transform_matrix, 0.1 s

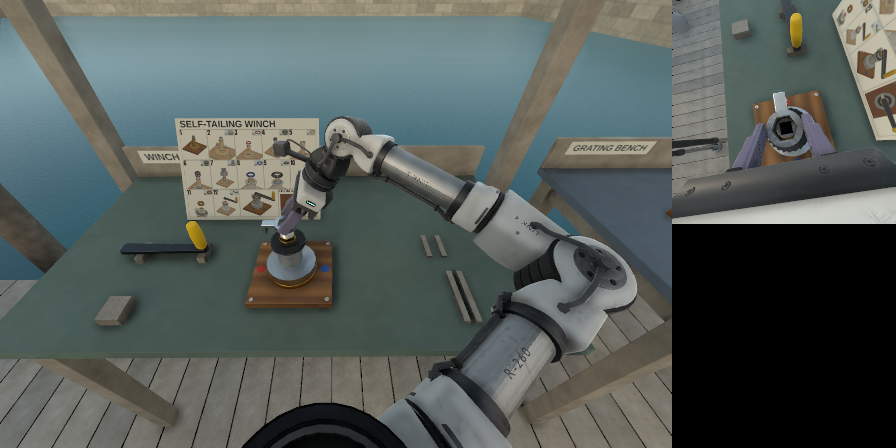R 692 54 187, 5 57 -82, 100 -9 0, 49. Base. Camera 253 -8 571, 73 -7 -68, -10 -99 0
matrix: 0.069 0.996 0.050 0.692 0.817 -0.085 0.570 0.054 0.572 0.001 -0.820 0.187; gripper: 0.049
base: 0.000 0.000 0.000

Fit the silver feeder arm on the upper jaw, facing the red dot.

matrix: 0.055 0.998 0.039 0.692 0.818 -0.068 0.571 0.055 0.573 0.001 -0.820 0.181; gripper: 0.039
